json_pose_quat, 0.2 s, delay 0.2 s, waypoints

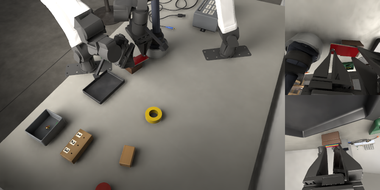R 102 -124 43, -39 70 -60, -87 -50 -2, 38. L 61 -61 49, -18 -9 -98, 47 -88 0, 9. Camera 742 -111 652, -61 3 -79, 10 99 -5
{"right": {"position": [0.102, -0.124, 0.043], "rotation": [0.233, -0.775, 0.444, 0.384], "gripper": 0.038}, "left": {"position": [0.061, -0.061, 0.049], "rotation": [0.024, 0.965, 0.241, -0.099], "gripper": 0.009}}

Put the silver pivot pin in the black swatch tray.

{"right": {"rotation": [0.232, -0.775, 0.446, 0.384], "gripper": 0.034}, "left": {"position": [0.061, -0.061, 0.057], "rotation": [0.025, 0.966, 0.239, -0.092], "gripper": 0.005}}
